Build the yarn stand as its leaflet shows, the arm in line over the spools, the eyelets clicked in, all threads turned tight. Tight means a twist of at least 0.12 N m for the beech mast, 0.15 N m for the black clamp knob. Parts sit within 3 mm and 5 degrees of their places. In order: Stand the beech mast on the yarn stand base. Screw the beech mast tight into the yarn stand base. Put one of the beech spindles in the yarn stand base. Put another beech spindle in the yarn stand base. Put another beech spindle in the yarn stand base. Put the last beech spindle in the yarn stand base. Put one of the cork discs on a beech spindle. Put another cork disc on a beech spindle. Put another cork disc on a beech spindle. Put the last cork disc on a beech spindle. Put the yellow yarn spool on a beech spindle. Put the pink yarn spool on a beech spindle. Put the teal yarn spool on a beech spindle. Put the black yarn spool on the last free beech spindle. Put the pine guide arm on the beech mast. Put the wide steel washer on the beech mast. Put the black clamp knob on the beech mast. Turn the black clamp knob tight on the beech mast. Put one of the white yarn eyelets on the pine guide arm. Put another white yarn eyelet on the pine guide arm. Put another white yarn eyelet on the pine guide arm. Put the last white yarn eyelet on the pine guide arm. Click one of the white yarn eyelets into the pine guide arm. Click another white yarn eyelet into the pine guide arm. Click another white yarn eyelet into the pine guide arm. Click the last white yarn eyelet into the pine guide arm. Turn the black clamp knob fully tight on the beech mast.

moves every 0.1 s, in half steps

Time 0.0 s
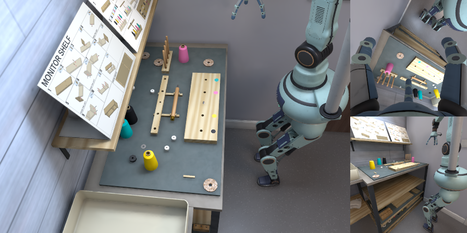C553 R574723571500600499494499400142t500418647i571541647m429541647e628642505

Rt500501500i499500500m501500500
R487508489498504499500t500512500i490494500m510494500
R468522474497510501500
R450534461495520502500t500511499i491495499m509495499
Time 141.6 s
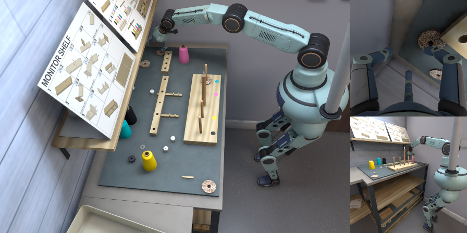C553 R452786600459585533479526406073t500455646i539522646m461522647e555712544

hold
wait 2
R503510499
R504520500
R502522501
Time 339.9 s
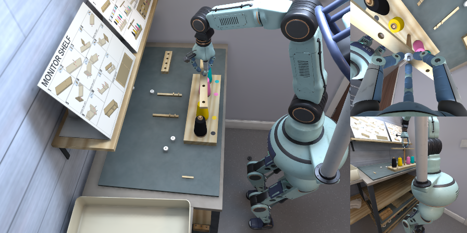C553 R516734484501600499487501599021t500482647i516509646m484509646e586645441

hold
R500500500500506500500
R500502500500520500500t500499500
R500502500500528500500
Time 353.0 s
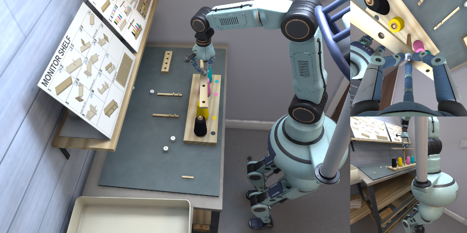C553 R516734484501600499486501599018t500483646i515509645m486508645e586645441

Rt500515493i482489489m519489489
R500500500500502500500t500502499i497498499m503498499
R500500500500512500500t500494503i506504504m492504504
R500502500500524500500i510507507m488507507
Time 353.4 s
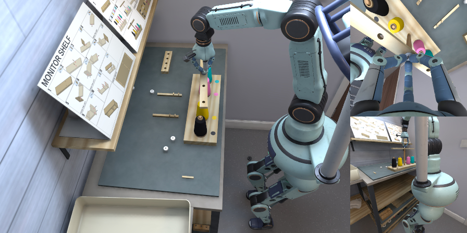C553 R516734484501600499493501600011t500485645i511507644m489506644e586645441

R500504500500530500500i508505505
R500502500500530500500i503502501m497502501
R500502500500530500500
R500502500500528500500i499499499
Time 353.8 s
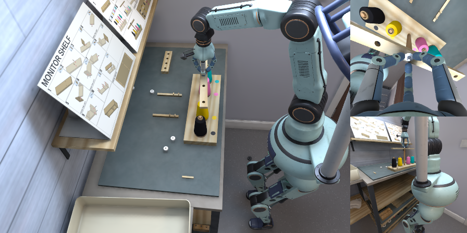C553 R516734484501600499513501599021t500482646i516510647m484509647e586646441

R500502500500518500500
hold
hold
R500500500500538500500
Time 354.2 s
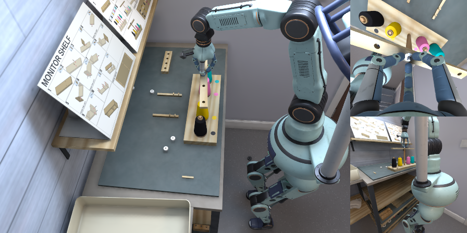C553 R516734484501600499525501597020t500482646i516509646m484509647e586646441

R500500500500570500500
R500500500500552500500
R500500500500518500500
hold
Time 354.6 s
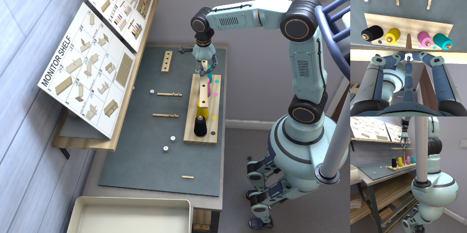C553 R516734484501600499553500585020t500482646i516509646m484509647e586646441

hold
R500500500502538501500
R500500500502572501500
R500500500500552500500
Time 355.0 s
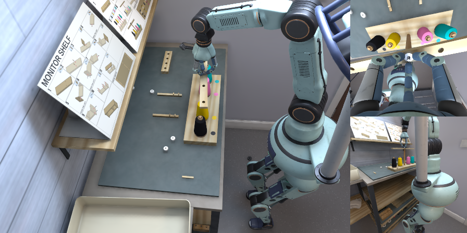C553 R516734484501600500574500567020t500482646i516509646m484509647e586645441

hold
hold
R500500500500500500500
hold
R500500500500506500500
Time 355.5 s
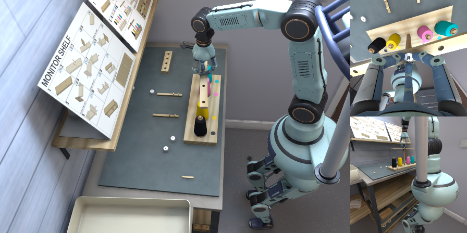C553 R516734484501600499579500561020t500482646i516509646m484509647e586645441

R500500500500538500500
R500500500500566500500
R500500500500550500500
R500500500500518500500
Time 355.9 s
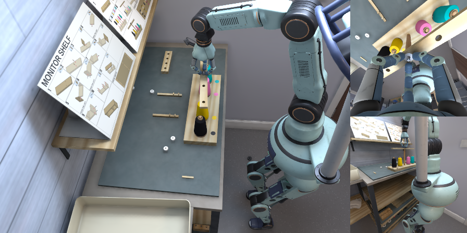C553 R516734484501600499595500531020t500482646i516509646m484509647e586645441

hold
hold
R500500500501538498500
R500500500501570498500
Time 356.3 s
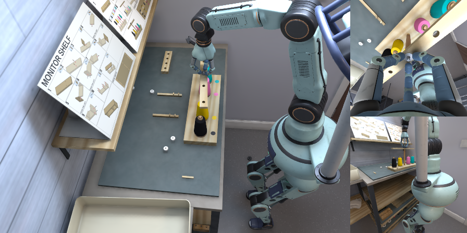C553 R516734484501600499599499512020t500482646i516509646m484509647e586646441

R498500499500552500500
R500500500500518500500
hold
R500500500
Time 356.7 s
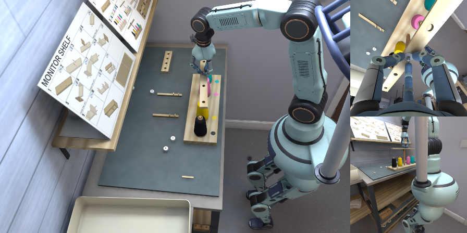C553 R516734484501600499600499496020t500482646i516509646m484509647e586646441

R500500500500506500500
R500500500500538500500
R500500500500566500500
R500500500500548500500
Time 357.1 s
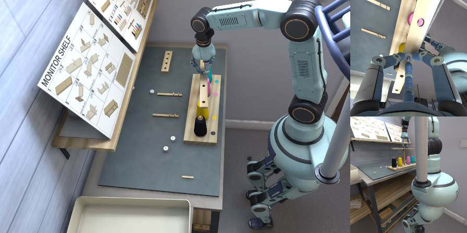C553 R516734484501600499594499466020t500482646i516509646m484509647e586646441

R500500500500518500500
hold
hold
R500498500t500488500i511506500m490506500
Rt500486500i512507500m488507500
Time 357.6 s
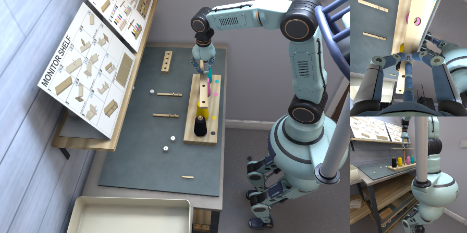C553 R516734484501600499593498463020t500482646i516509646m484509647e586646441

R500496500
R500496500500494500500
R500498500500462500500
R500500500500428500500
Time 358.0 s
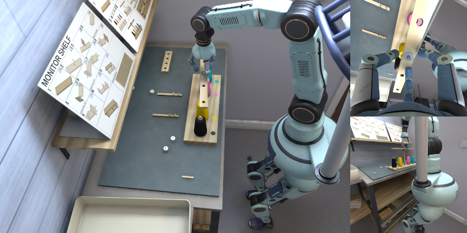C553 R516734484501600499595499469047t500468646i527516646m473516647e586645441

R500500500500412500500
R500500500499408502500
R500500500499410502500
R500500500500410500500
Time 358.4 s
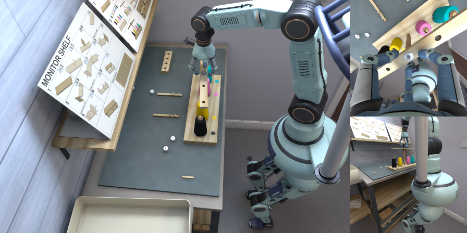C553 R516734484501600499594500533048t500468646i527516646m472516647e586645441

R500500500500408500500
R500500500500408500500
R500500500500408500500
R500500500498408499500
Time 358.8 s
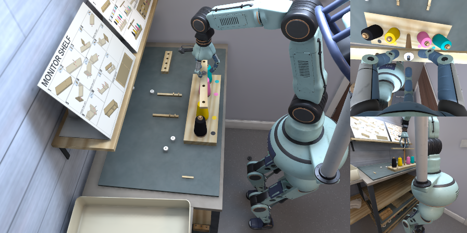C553 R516734484501600500544500590048t500468646i527516646m472516647e586645441

R500500500498408499500
R500500500499414502500
R500500500499448502500
hold
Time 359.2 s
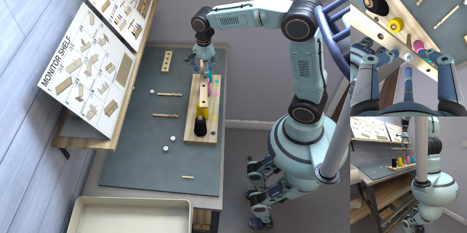C553 R516734484501600499487501599048t500468646i527516646m472516647e586645441

hold
hold
R500486500t500488500i511506500m490506500
R500472500t500476500i521512500m479512500
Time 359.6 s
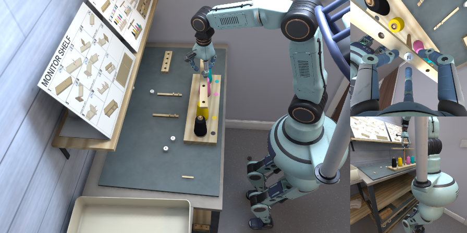C553 R516732484501600499487501599051t500466647i529517647m471517647e586645441

R503464499t500466500i530517500m470517500
R506466501
R526476510
R552490521
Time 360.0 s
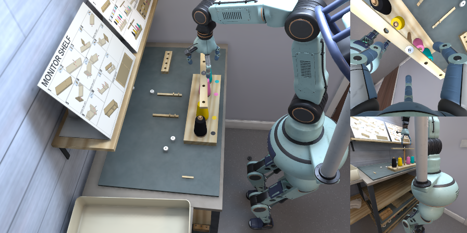C553 R517726485500600499487501599114t500435647i556532647m444532647e589644439

R579494529
R596494535501500498500
R602492538
R600490537
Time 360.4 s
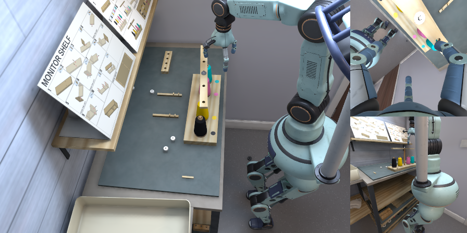C553 R538724493500600499487501599119t500432647i559534647m441534647e598642434

R602490538
R603492539
R602492538
R598494536
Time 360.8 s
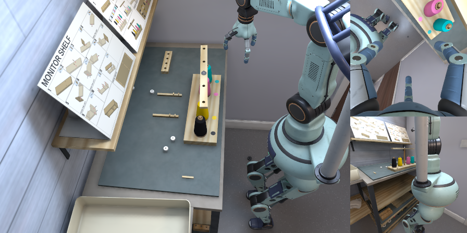C553 R560722501500600499487501599119t500432647i559534647m441534647e603642428

R581496530
R560496522
R532498513
R509500504
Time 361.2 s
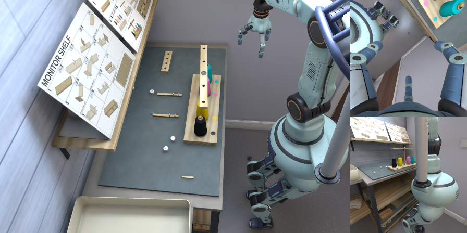C553 R573721506500600499487501599119t500432647i559534647m441534647e602642426

hold
hold
B499500498
B498497491
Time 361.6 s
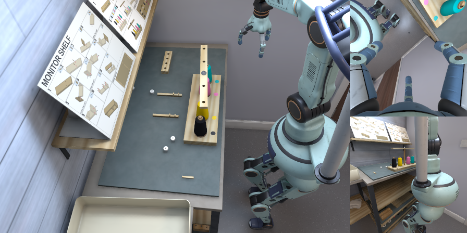C553 R573721506501600499487501599119t500432647i559534647m441534647e602642426

B496494481
B494491471
B492488462
B490485453
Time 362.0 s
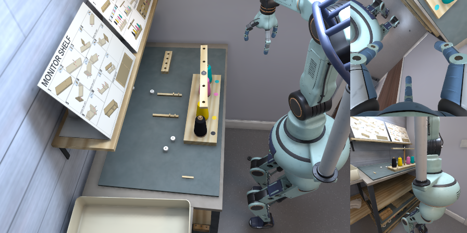C553 R582721512501600499495501600119t500432647i559534647m441534647e605642430

B488483445
B486481438
B485479433
B484477428
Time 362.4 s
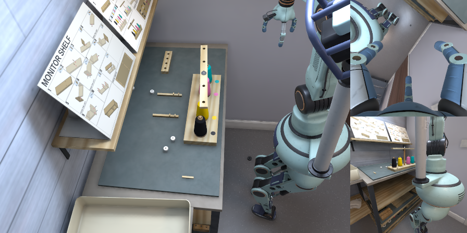C553 R601721521501600499511501599119t500432647i559534647m441534647e611642438

B483477424
B483477423
B482476420
B482475420
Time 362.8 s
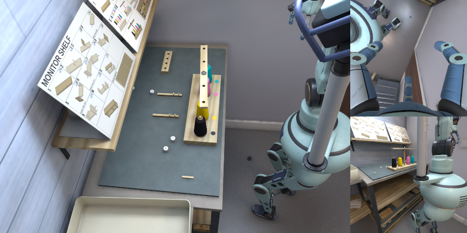C553 R634721530500600499537501593119t500432647i559534647m441534647e621642446

B482476422
B484477426
B485479430
B486480435
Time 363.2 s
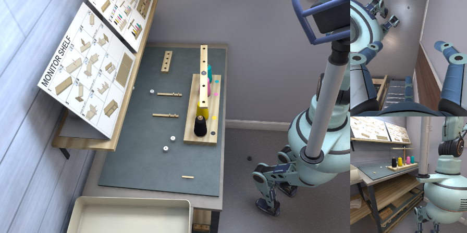C553 R662721531500600499555501583119t500432647i559534647m441534647e633642452

B487482441
B488484448
B490486455
B492488464
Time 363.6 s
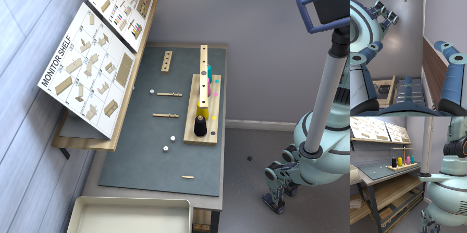C553 R687721526500600499570501571119t500432647i559534647m441534647e641642454

B495491474
B497495484
B499498493
hold
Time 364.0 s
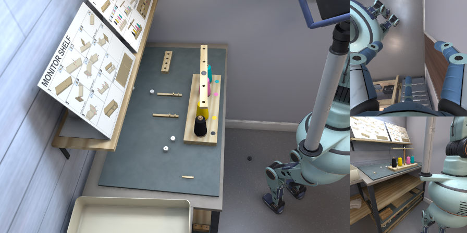C553 R694721524499600499574501567119t500432647i559534647m441534647e644642455

hold
hold
hold
R485504513t500506500i496498500m504498500
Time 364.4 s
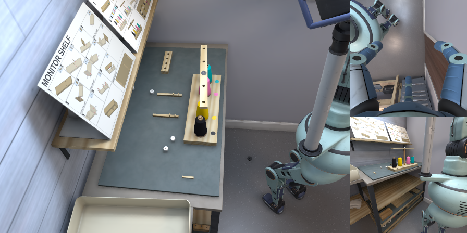C553 R693721524500600499574501567119t500432647i559534647m441534647e644642455

R469508527501500498500t500513500i490494500m510494500
R461512535i490494500m510494500
R457516535t500508500i490494500m510494500
R454520536i490494500m510494500
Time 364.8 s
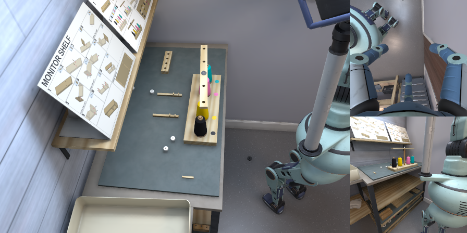C553 R687723530501600499574500567098t500444647i550529647m450529647e646642456

R452524535500500500500t500503500i489494500m510494500
R451528532t500505500i489494500m510494500
R449532529t500507500i490495500m510495500
R449534527500500500500t500508500i496498500m505498500
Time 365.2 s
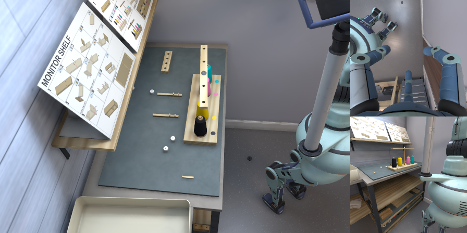C553 R674730538502600498574500567075t500450647i537521647m462521647e648642459

R448536526t500511500i496498500m505498500
R447538523499500502500t500503500i495497499m505497499
R446542521t500512498i482490495m518490495
R447546519498500499500t500504499i496498499m504497499
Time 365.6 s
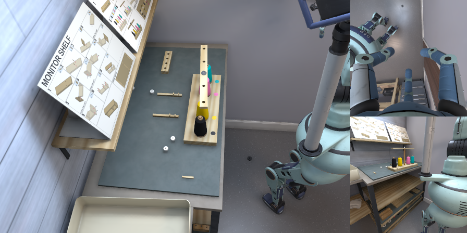C553 R664738542502600497574501567062t500457647i532519646m468519646e649643465

R447546517t500515497i487492496m513492496
R446550516t500499501i509505502m491505502
R445554513
R444556511499500502500i510506503
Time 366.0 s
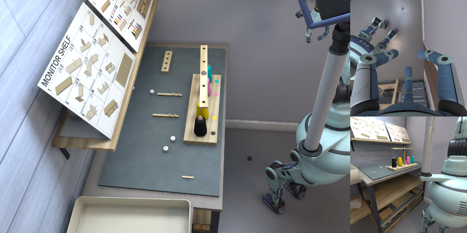C553 R650750546503600496574500567051t500465646i528516645m472516645e648644472

R447556508
R448560506498500499500
R448562506
R449564504
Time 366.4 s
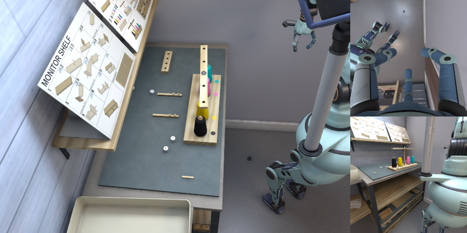C553 R639763547504600495574501567059t500462647i532519647m467519646e645648482

R450566503
R452568499500500500500
R454572498498500499500
R454574498
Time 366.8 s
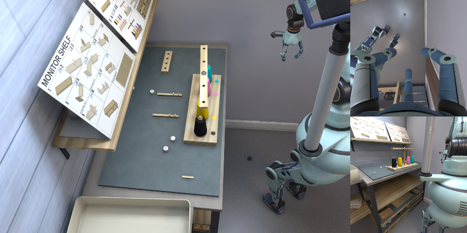C553 R628779547505600494574501567059t500462647i532519647m467519646e639653492

R454576498499500502500
R458578495499500502500
R460578496498500499500
R461580494
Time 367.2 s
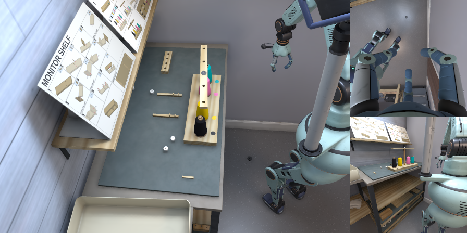C553 R620794546505600492574501567059t500462647i532519647m467519646e632662504

R461584493
R465586494499500502500
R468586493
R470588492498500499500
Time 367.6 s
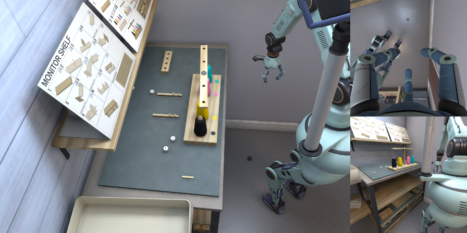C553 R611815545505599491574502567059t500462647i532519647m467519646e623675514

R472588493
R472592493
R475590492500500500500
R478594494
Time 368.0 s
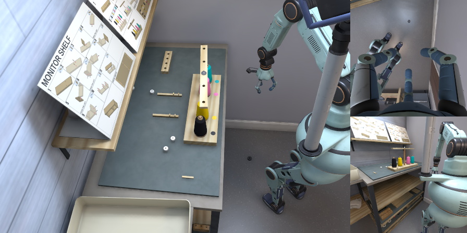C553 R605835543507599490574502567059t500462647i532519647m467519646e615691522

R480598495
R481596493500498500500
R483596494498500499500
R485600495
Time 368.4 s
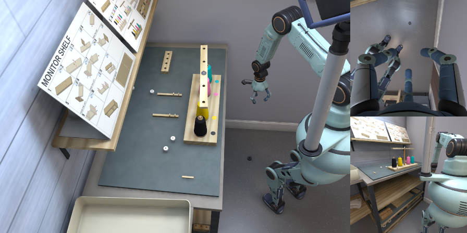C553 R601854542508599489574502567059t500462647i532519647m467519646e608711528

R488602497499500502500
R491600496
R493600497500500500500
R492600498
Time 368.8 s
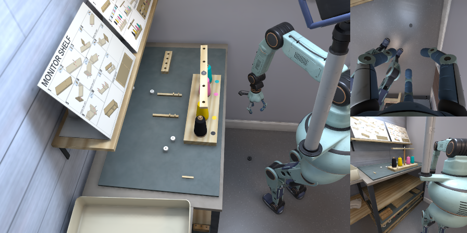C553 R599879541508599487574503567059t500462647i532519647m467519646e605733530

R496598500500500500500
R498584499
R500560500500500500500
R500534500
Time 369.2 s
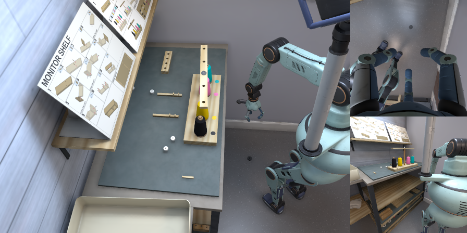C553 R598898540509599486574503567059t500462647i532519647m467519646e606752529

hold
hold
hold
R501502498
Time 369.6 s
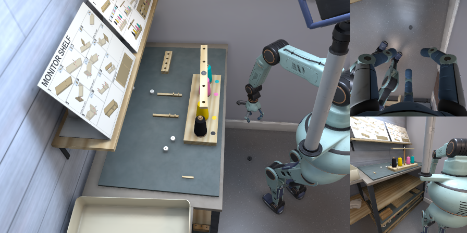C553 R598899540508599487574503567059t500462647i532519647m467519646e606753528

R501510498e500508496
R502520496
R503526495e503530493
R499530502500500500500e505532494
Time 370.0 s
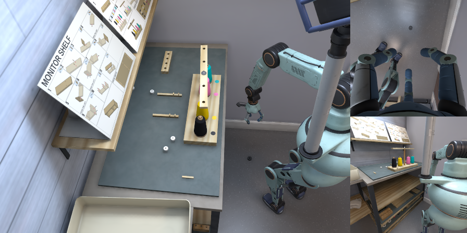C553 R598904539508599487574503567059t500462647i532519647m467519646e606757527

R502544496e506546492
R499542502e505546494
R498548504e503552493
R498548504e503550493
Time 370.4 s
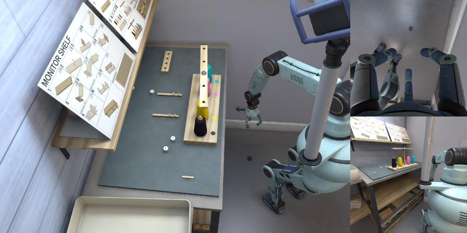C553 R598915540509599486574503567059t500462647i532519647m467519646e607768526

R499538502e502540496
R500538500e502540496
R500536500e501536498
R499536502e501536498
